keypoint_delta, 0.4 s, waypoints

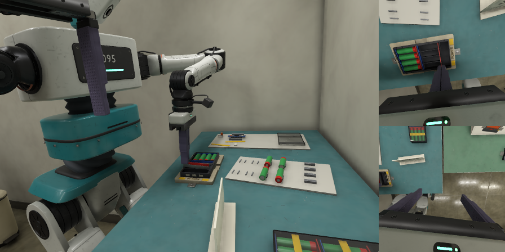R -166 31 247, 0 100 0, -46 0 -89, 128. L -41 270 662, -7 100 2, -31 0 -95, 1. Base. Camera 329, -2 23 97, 99 10 0

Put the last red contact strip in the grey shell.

L500504498502500504499500496 B500500500
